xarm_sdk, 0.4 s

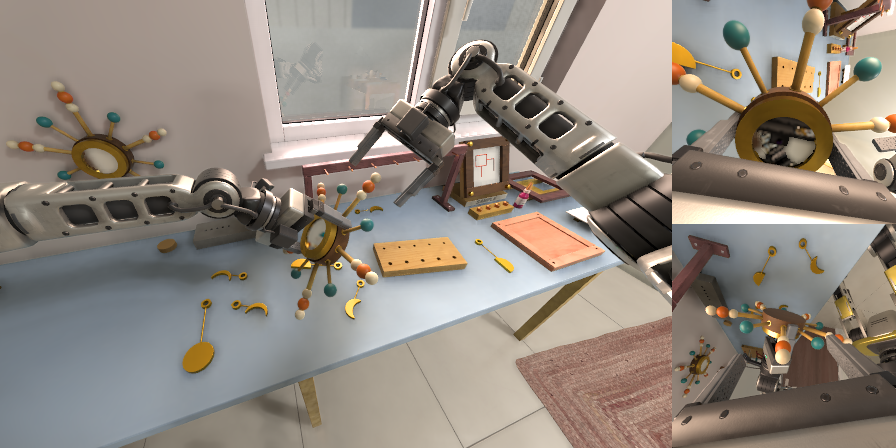R 495 -34 298, -28 61 -74, -69 -66 -29, 110. L 455 58 181, 29 -71 -64, -4 -68 73, 105. Base. Camera 126 8 486, 77 7 -63, 9 -100 0
right.set_servo_cartesian([495.4, -33.7, 297.7, -158.9, 37.8, -32.9])
right.set_gripper_position(850)
left.set_servo_cartesian([455.3, 58.2, 180.7, 131.4, -13.0, 11.1])
left.set_gripper_position(808)
base.move(0.0, 0.0, 0.0)

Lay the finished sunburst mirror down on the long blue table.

right.set_servo_cartesian([522.0, -95.7, 321.3, -158.9, 37.7, -32.9])
left.set_servo_cartesian([441.9, 133.0, 163.4, 140.6, -11.0, 8.8])
left.set_gripper_position(732)
base.move(0.1, 0.0, 0.0)
